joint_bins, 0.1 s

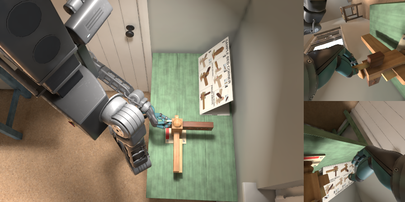R joints -15 18 -67 79 -83 -75 -6, 245 -133 884, 75 -66 5, 52 55 -65, 35, tips 15 22 125, 24 72 125, 6 72 125, -10 40 66. L joints 30 6 -94 85 -106 7 58, 247 -291 1019, 55 -76 -36, 81 59 -1, 4, tips 15 -36 124, 23 -55 125, 8 -55 125, -10 -43 56. Torso joints 607. Base. Camera -115 -539 2442, 26 26 -93, 62 -78 -4

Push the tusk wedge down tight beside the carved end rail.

128 128 128 128 128 128 128 95 128 128 128 128 128 128 128 128 128 128 128 128 137 124 114 123 110 116 157 0 128 128 128 128 128 128 128 128 128 128 128 128 128 128 128 128
